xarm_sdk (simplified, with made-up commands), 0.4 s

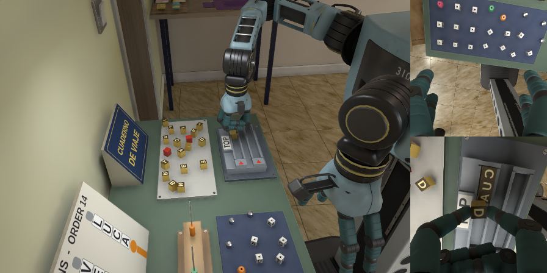R 378 -222 950, 0 0 -100, -100 -3 0, 15, tips 19 -15 131, 19 16 132, -19 -19 81, -19 12 105. L 361 241 1091, 0 0 -100, 0 -100 0, 112, tips 19 66 131, 19 -66 131, -19 -66 131, -19 66 131. Base. Camera 607 480 1504, -15 -77 -62, -98 21 -3
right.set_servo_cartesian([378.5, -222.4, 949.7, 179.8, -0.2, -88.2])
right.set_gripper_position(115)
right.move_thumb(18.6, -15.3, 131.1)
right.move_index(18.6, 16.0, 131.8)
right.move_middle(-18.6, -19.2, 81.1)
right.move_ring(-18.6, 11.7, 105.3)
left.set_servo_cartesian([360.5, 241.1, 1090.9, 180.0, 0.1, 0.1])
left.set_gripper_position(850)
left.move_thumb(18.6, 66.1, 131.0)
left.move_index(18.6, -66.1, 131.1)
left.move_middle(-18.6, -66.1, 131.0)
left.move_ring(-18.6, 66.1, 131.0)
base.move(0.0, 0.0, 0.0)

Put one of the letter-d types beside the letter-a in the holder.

right.set_servo_cartesian([375.1, -215.4, 946.8, 179.7, -0.2, -97.7])
right.set_gripper_position(1)
right.move_thumb(18.6, -10.4, 129.4)
right.move_index(18.6, 7.3, 129.0)
right.move_middle(-18.6, -21.6, 84.7)
right.move_ring(-18.6, 19.7, 95.3)
left.set_servo_cartesian([360.2, 241.1, 1091.1, 180.0, 0.1, 0.1])
